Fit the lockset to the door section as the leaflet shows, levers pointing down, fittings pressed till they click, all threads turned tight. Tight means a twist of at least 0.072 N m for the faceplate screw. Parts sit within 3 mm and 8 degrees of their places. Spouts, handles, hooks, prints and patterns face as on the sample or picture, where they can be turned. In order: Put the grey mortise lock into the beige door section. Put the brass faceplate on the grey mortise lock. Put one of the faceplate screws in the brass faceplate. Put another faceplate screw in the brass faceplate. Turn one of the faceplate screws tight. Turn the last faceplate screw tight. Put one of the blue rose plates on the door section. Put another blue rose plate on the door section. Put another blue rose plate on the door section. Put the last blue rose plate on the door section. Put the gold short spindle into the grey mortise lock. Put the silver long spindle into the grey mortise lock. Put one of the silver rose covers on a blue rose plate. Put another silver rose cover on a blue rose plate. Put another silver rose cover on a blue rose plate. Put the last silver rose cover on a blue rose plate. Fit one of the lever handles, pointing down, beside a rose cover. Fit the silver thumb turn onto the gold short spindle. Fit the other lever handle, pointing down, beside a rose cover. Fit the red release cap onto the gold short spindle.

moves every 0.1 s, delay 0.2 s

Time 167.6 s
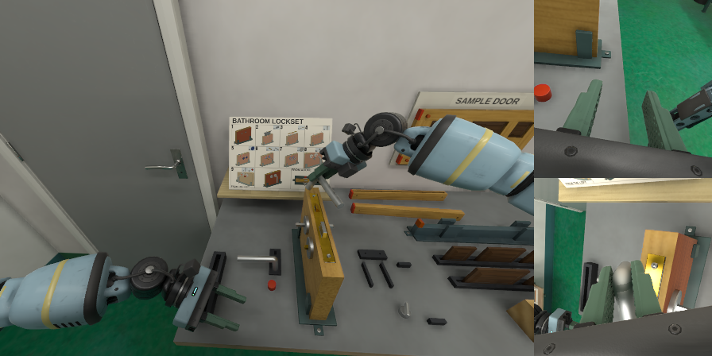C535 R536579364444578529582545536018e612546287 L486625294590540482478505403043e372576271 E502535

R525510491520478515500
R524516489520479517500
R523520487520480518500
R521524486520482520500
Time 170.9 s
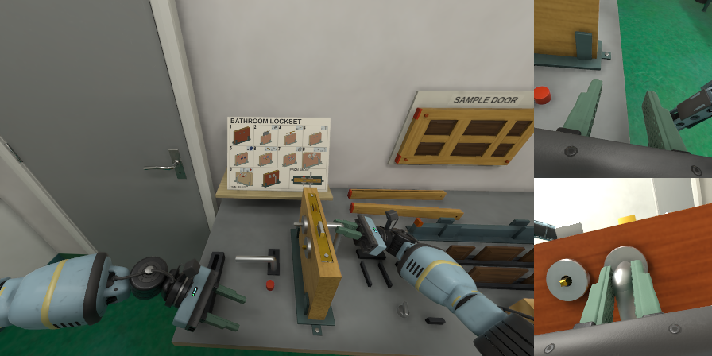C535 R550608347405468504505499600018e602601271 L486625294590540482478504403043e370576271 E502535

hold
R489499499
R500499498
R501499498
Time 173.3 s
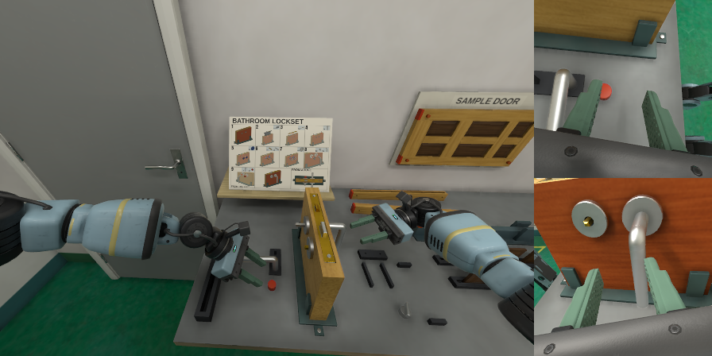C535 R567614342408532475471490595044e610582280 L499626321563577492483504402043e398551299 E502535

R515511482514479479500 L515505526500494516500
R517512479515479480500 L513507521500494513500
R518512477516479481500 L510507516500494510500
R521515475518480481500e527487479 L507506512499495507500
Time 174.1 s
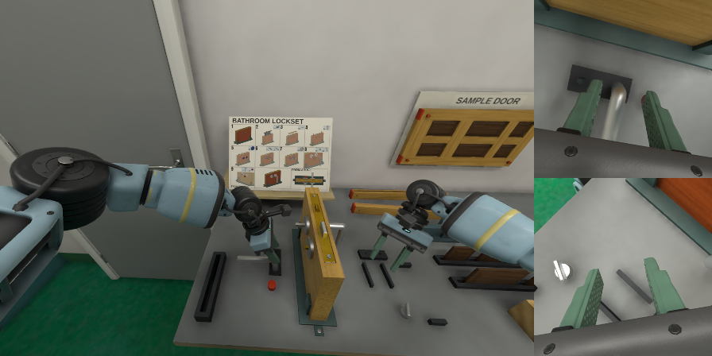C535 R583626322467589469418490556044e628570268 L508631336537593498496500400043e424544307 E502535

R523520466520495482500
R519516472517498485500
R513512479512500490500
R506507489506501495500
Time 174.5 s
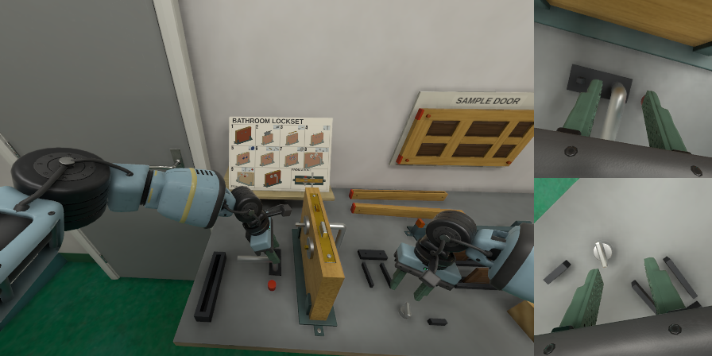C535 R593635309495600495412498548044e639566250 L507630336537593499497500400043e424544307 E502535

R502503496
hold
hold
R500506500500501500477 L500508500500501501491
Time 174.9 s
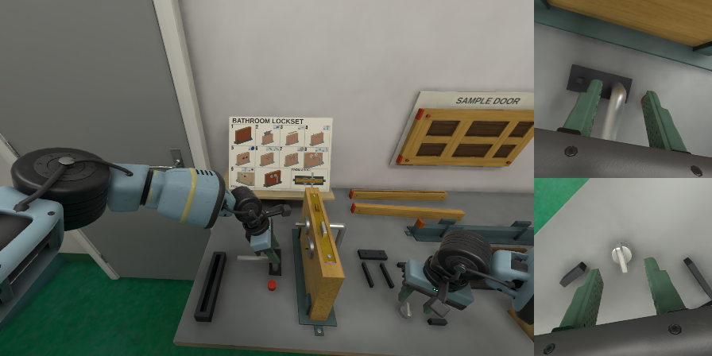C535 R595636306500600500412500548044e640565246 L507631336537593499497500400043e424544307 E502535

R500513500500503500500 L499516501500502501500
R501518500500504500500 L499521501500502501500
R501518500500503500500 L499521501500502501500
R500515499 L499518500
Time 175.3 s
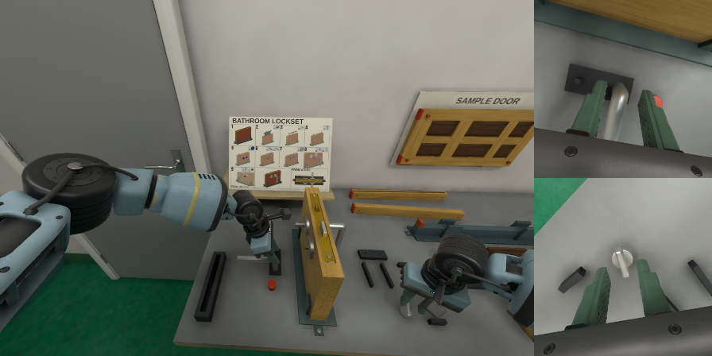C535 R595640306500600500414500551022e640566246 L507635336536593498495500400034e425546307 E502535

R500511499 L500514500
R500507500 L500508500
R500504500500500500479 L500504500500500500466
R500502500 L500501500
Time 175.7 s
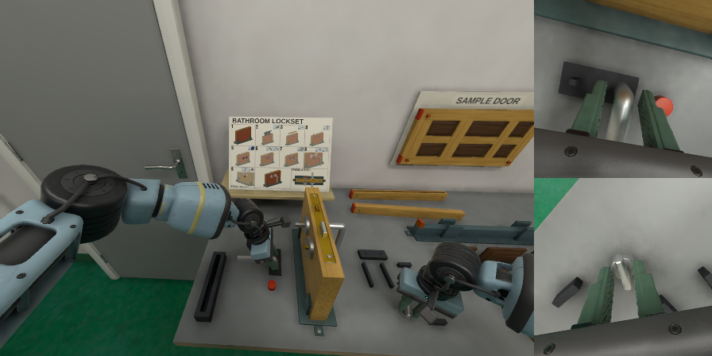C535 R595646305500600500415500553021e639569247 L507642336536593497494499400034e427551307 E502535

hold
hold
R500499500 L501499500
R499490500499501502500 L501488500
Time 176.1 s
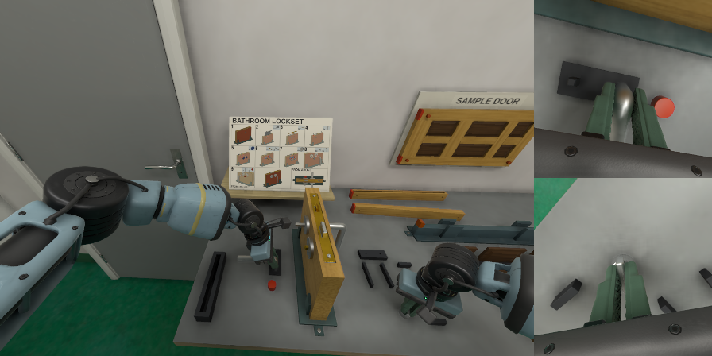C535 R595647306500600500415500553007e639569247 L507643336536593497493500400019e427552307 E502535

R498482500499503507500 L501476500
R496484500497507516500 L501471502501501497500e491483498
R492491499494511524500 L501474505500504493500e485494497
R489493502491513527500 L500475511498508485500e474514495
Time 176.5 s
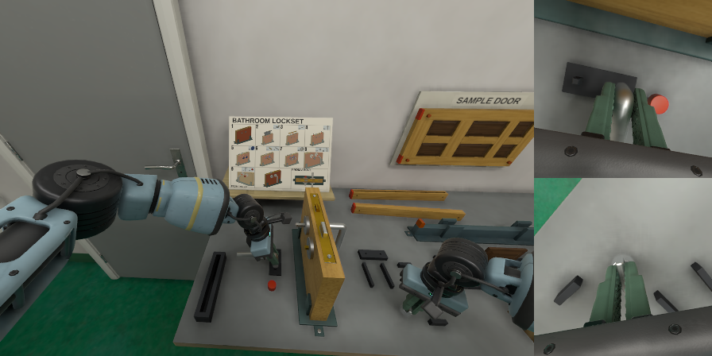C535 R595642305492600499417494555007e640567245 L507636336536593497493500400019e426549307 E502535

R485492505489514527500 L499475515497511477500e469532493
R481489507487514527500 L498476515496512472500e472542490
R479486508486514526500 L499479512495511469500e482547489
R478484509484514525500 L501482508493508468500
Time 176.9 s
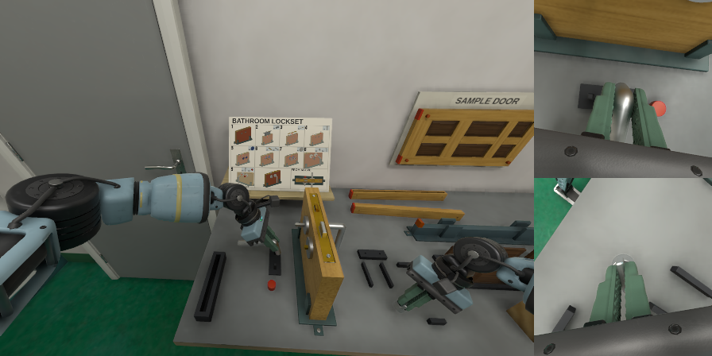C535 R589639307453588491436474573007e641567243 L508626341558581488481500402019e417554305 E502535

R477481511483513525500 L502484506492504468500
R474479513483513525500 L503487504492501467500
R471477515482513525500 L502489503492498467500
R469474518483513525500 L501491502493494468500
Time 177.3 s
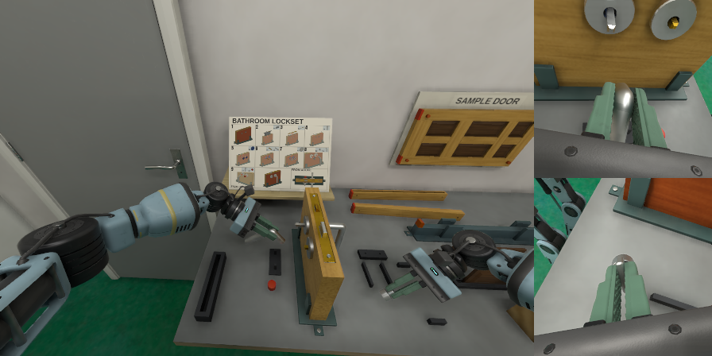C535 R578630312419557486467475591007e637574249 L508617344589537473471500404019e413579299 E502535

R467471521484513525500e489515512 L501491503493491469500
R466471523485513524500e489515510 L501492503494489471500
R467473523487512523500e489516508 L500493504496487474500
R473479519491510518500 L499494503497489480500
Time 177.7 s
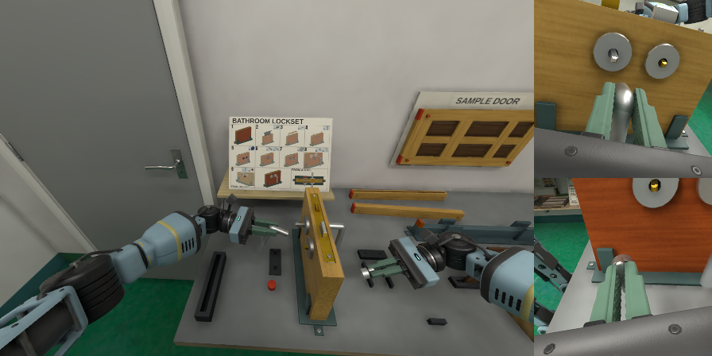C535 R565619320403525492489489599007e633579253 L509613346598495481481501402019e416592293 E502535

R481484514495507513500 L499495502498492487500
R490491507498504507500 L500496501500495493500
R497498502
hold
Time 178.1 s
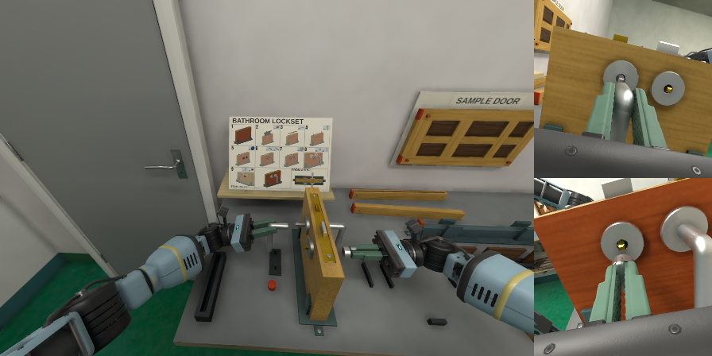C535 R555611327400500503503500600007e629585256 L508611347595469496496500400019e419603286 E502535

hold
R493496499501500499500
R486492499 L500500500
R485493500501500499500
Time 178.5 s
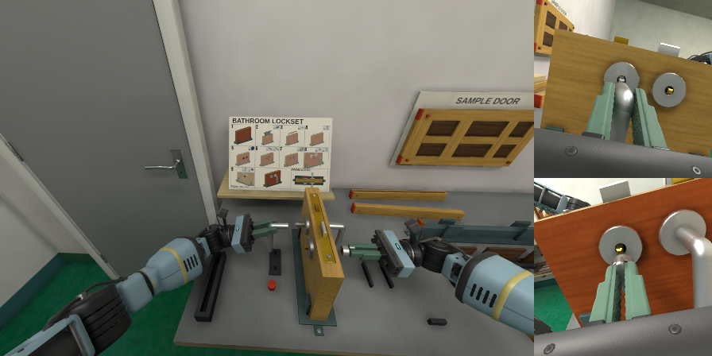C535 R555611327400500504504500600007e629586255 L509611347595468497497501400019e419604285 E502535

R488498500
R490500500
R491500500
hold
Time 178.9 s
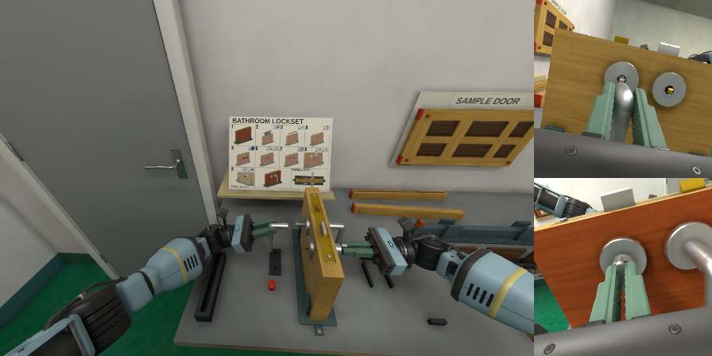C535 R548608327400501504504499600007e628586256 L508611347595468497497500400019e419604285 E502535

hold
hold
R490500500
R485500500
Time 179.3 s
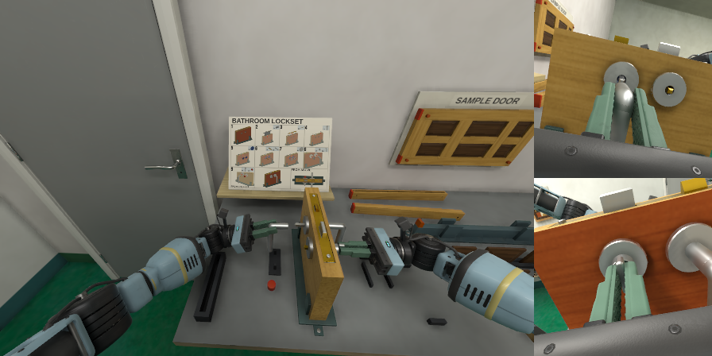C535 R547608328400500504504499600007e628586256 L508611347595468497497501400019e419604285 E502535

R481500500
R479500500
hold
hold
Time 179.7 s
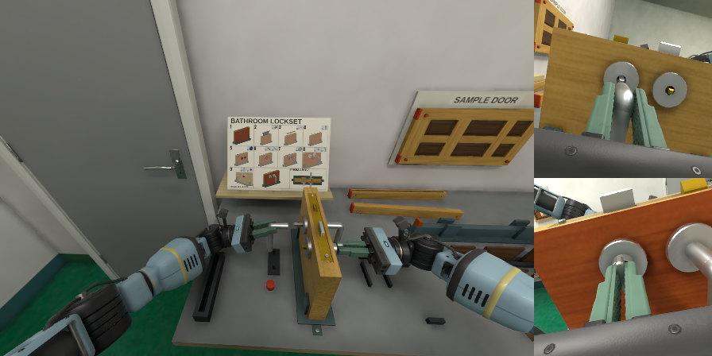C535 R546608328400500504504499600007e626586257 L508611347595468497497501400019e418604285 E502535

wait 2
R490500500
R500500500
R501500500
R501500500
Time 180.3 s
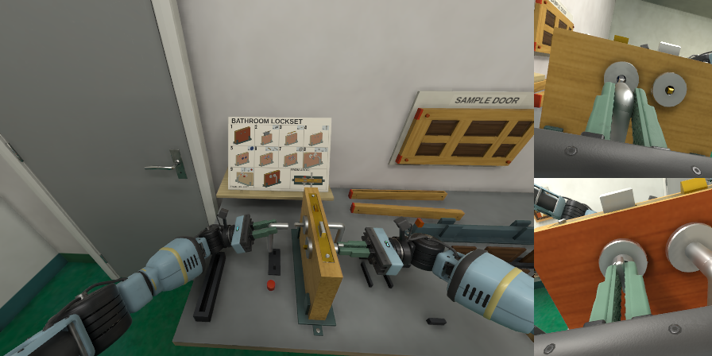C535 R547608328400500504504499600007e627586256 L508611347595468497497500400019e419604285 E502535

hold
hold
hold
hold
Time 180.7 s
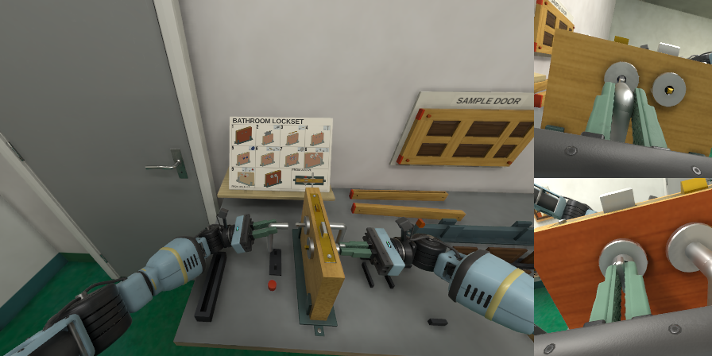C535 R548608327400500504504499600007e628586256 L508611347595468497497501400019e419604285 E502535

R492500500
R483500500
R478500500
R474500500e495502508
R472500500e494502508
